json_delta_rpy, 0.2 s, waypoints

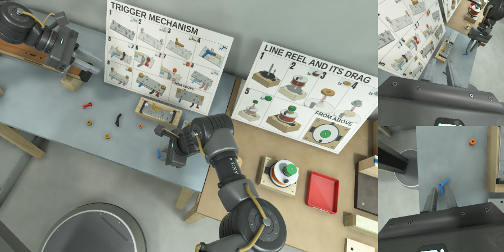R 504 -70 37, -21 37 -91, 86 51 0, 20. L 539 222 227, 44 -62 -65, -82 -57 0, 26. Base. Camera 309 -231 843, 37 18 -91, 61 -79 9

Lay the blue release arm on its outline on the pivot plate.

{"right": {"position": {"x": 0.2, "y": 0.1, "z": -2.2}}}
